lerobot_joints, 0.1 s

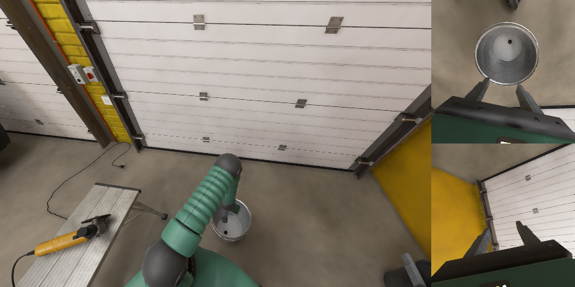R joints 15 59 -30 105 130 84 -149, 631 -383 755, 93 30 -21, -31 95 -1, 68. L joints 10 75 0 108 0 -24 0, 478 274 421, 35 7 -93, -19 98 0, 70. Torso joints 429. Base. Head 43 45. Camera 93 55 1419, 52 49 -70, 68 -73 0
{"right_j1.pos": 14.9, "right_j2.pos": 58.8, "right_j3.pos": -29.8, "right_j4.pos": 104.6, "right_j5.pos": 130.2, "right_j6.pos": 84.2, "right_j7.pos": -148.7, "right_grip.pos": 61, "left_j1.pos": 10.4, "left_j2.pos": 74.6, "left_j3.pos": 0.0, "left_j4.pos": 108.0, "left_j5.pos": 0.4, "left_j6.pos": -23.6, "left_j7.pos": 0.1, "left_grip.pos": 64, "t1.pos": 428.5, "forward.pos": 0.0, "left.pos": 0.0, "turn_left.pos": 0.0, "pan.pos": 43.0, "tilt.pos": 44.7}

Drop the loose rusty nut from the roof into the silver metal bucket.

{"done": true}
